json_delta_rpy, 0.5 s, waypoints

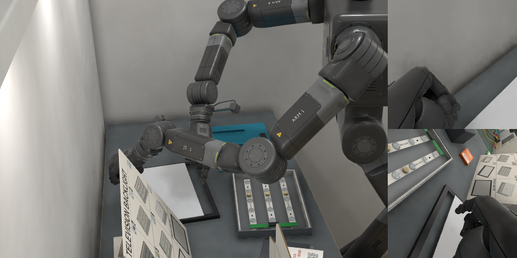R 421 78 869, 24 6 -97, -25 97 0, 72, tips 15 -12 123, 15 106 123, 6 43 74, -10 41 66, -22 39 60. L 628 144 865, 10 -18 -98, -100 0 -10, 0, tips 21 -44 80, 17 -48 125, 6 -43 74, -10 -40 66, -22 -39 60. Base. Camera 222 1662 1827, 12 -88 -46, -99 -11 -5

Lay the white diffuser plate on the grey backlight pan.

{"right": {"position": {"x": 4.6, "y": -0.2, "z": -10.4}, "rotation": {"roll": 0.1, "pitch": -0.2, "yaw": 2.4}, "thumb": {"thumb_x": -0.1, "thumb_y": -0.1, "thumb_z": 0.0}, "index": {"index_x": 0.0, "index_y": -0.7, "index_z": 0.4}, "middle": {"middle_x": 0.0, "middle_y": 0.1, "middle_z": 0.0}, "ring": {"ring_x": 0.0, "ring_y": 0.1, "ring_z": 0.1}, "little": {"little_x": 0.2, "little_y": 0.0, "little_z": 0.0}}, "left": {"position": {"x": 1.2, "y": -0.4, "z": -6.7}, "rotation": {"roll": 0.1, "pitch": -0.1, "yaw": 0.1}, "thumb": {"thumb_x": -0.1, "thumb_y": -0.5, "thumb_z": -0.4}, "index": {"index_x": -0.3, "index_y": 0.2, "index_z": 0.1}, "middle": {"middle_x": -0.2, "middle_y": 0.5, "middle_z": 0.3}, "ring": {"ring_x": -0.1, "ring_y": -0.2, "ring_z": -0.4}, "little": {"little_x": -0.3, "little_y": 0.5, "little_z": -0.2}}, "base": {"forward": 0.0, "left": -0.1, "turn_left": 0.0}}
